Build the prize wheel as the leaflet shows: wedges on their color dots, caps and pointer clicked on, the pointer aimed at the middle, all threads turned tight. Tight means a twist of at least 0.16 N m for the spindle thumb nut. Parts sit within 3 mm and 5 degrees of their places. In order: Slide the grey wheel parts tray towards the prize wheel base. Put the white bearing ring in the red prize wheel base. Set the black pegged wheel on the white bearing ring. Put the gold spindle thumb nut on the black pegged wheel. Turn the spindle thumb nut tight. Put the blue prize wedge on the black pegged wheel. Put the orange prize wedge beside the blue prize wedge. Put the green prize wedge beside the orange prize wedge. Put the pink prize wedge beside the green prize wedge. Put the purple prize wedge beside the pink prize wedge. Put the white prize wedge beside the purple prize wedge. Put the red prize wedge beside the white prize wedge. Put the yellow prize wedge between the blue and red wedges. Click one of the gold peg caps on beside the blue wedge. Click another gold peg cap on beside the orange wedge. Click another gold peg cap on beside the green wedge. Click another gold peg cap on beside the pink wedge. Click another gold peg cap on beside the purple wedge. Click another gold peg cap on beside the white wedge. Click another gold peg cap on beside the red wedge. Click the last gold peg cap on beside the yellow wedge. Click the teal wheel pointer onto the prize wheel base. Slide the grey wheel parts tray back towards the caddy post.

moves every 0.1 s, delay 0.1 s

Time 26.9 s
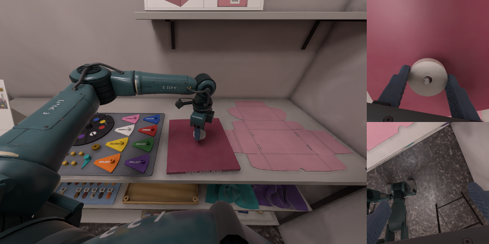C540 R617562280500600501596500473110e629513206 L517593343501600499541500591051e443531327 E516540

L501502499
hold
L501500500
L501500501
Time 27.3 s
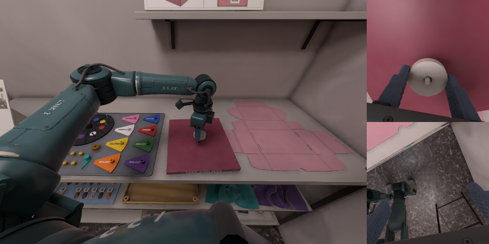C540 R617562280500600501596500473110e629513206 L517593343501600499541500591051e443531327 E516540

L500500501
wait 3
L500501500
L500503500
L500505500
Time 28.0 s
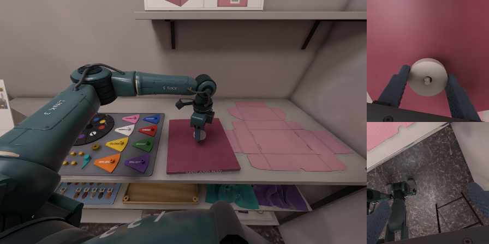C540 R617562280500600501596500473110e629513206 L517593343501600499541500591051e444531327 E516540

L500506500
L500507500
L500507500
L500506500
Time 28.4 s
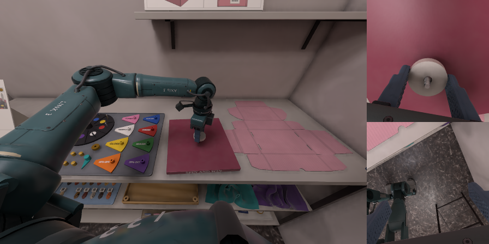C540 R617562280500600501596500473110e629513206 L517596343501600499541500591051e444532327 E516540

L500505500
L500506500
L500506500
L500506500
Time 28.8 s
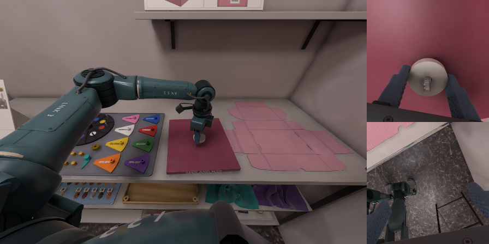C540 R617562280500600501596500473110e629513206 L517598343501600499541500591051e444533327 E516540

L500506500
L500506500
L500506500
L500505500
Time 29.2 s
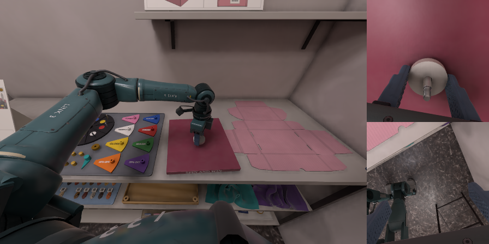C540 R617562280500600501596500473110e629513206 L517601343501600499541500591051e444535328 E516540

L500505500
L500506500
L500506500
L500506500
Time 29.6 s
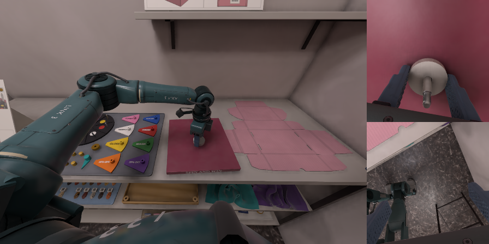C540 R617562280500600501596500473110e629513206 L517603343501600499541500591051e444536328 E516540

L500505500
hold
hold
L500500500500500500500
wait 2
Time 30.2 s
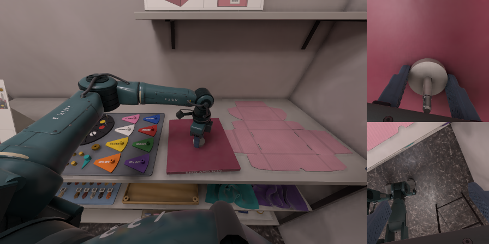C540 R617562280500600501596500473110e629513206 L517605342501600499541500591051e444537328 E516540

hold
L500500501500500500513
hold
hold
hold
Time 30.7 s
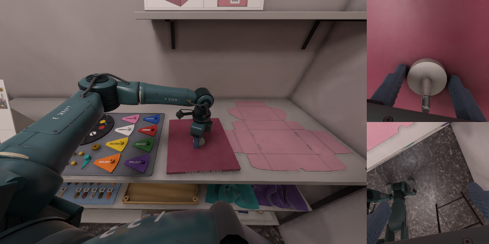C540 R617562280500600501596500473110e629513206 L517605343501600499541500591064e444537328 E516540

hold
L500497499
L499492500
L490488502
L478488504
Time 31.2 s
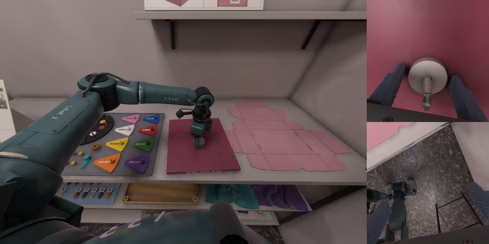C540 R617562280500600501596500473110e629513206 L517603343501600499541500591064e444536328 E516540

L465489507
L455491509
L447493510
L442495511
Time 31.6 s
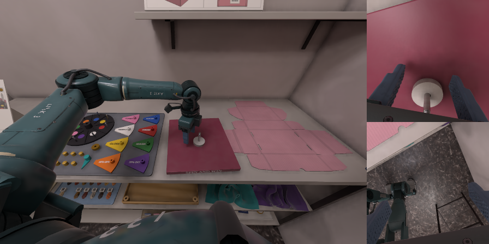C540 R617562280500600501596500473110e629513206 L504599345502600500541500591064e431534326 E516540

L439495512
L438496512500499501500e454497479
L437497512e456497476
L438497512
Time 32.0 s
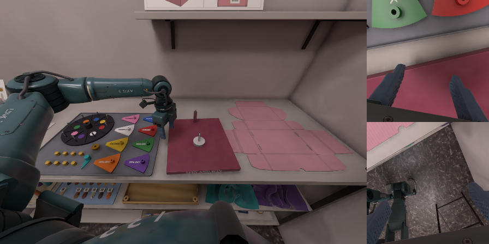C540 R617562280500600501596500473110e629513206 L479596350502600500541500591064e410533319 E516540

L438498512
L438498512
L438499512
L438499512
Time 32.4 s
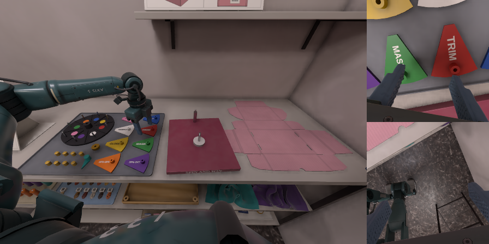C540 R617562280500600501596500473110e629513206 L452595355501600500541500591064e394534307 E516540

L438500513
L438500513501499501500
L438500512e486499481
L438499512
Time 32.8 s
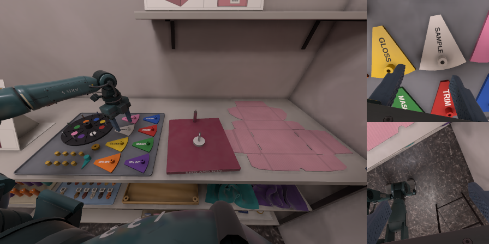C540 R617562280500600501596500473110e629513206 L426595360501600500540500592064e385536298 E516540

L438499513
L438501512
L442501511
L447500510
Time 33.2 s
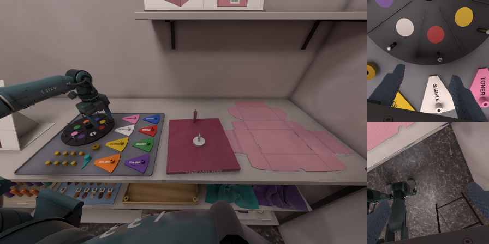C540 R617562280500600501596500473110e629513206 L400595365501600500540500592064e381536293 E516540

L456500509
L464500508
L474500506
L482500504
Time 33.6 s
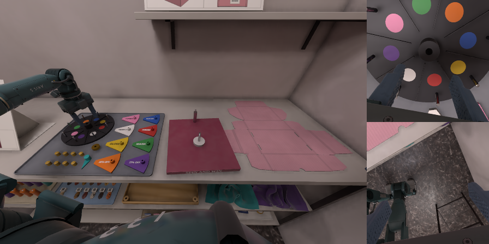C540 R617562280500600501596500473110e629513206 L380595369501600500540500592064e382537294 E516540

L491500502
L497500501
hold
hold
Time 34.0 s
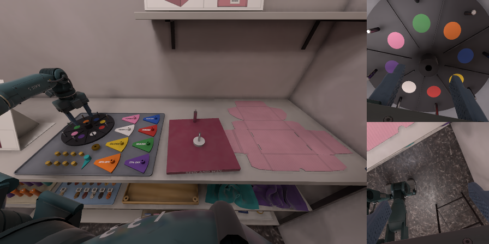C540 R617562280500600501596500473110e629513206 L375595370501600500540500592064e383537295 E516540

L500508501500499501482
L499516501
L499520501500500500500
L499519500
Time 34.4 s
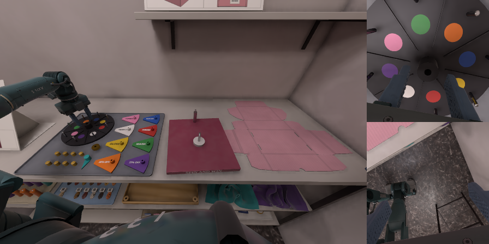C540 R617562280500600501596500473110e629513206 L375600370500600500539500592046e383537296 E516540

L499515500
L500512500
L500507500
hold
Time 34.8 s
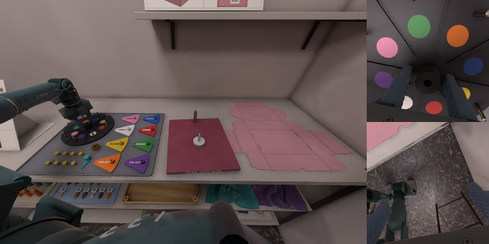C540 R617562280500600501596500473110e629513206 L375606370500600500539500592046e384539296 E516540

hold
L500499500500500500460
L500499500500500500460
L500500500500500500460
L500500500500500500465
